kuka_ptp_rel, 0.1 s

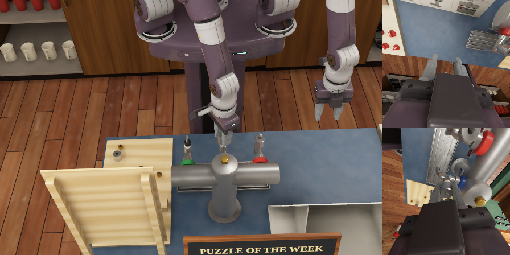R joints -32 31 30 95 0 25 -88, 384 10 264, -1 -1 -100, 87 50 -1, 28. L joints 23 16 29 112 -1 23 -23, 352 316 317, -1 0 -100, -1 -100 0, 44. Torso joints 842. Base. Camera 1235 -33 1326, -64 -4 -76, 0 100 -5

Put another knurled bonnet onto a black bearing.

R: PTP_REL {A1 0.02, A2 0.49, A3 0.14, A4 -0.32, A5 -0.01, A6 -0.31, A7 -0.01}
R: GRIP(0.0)
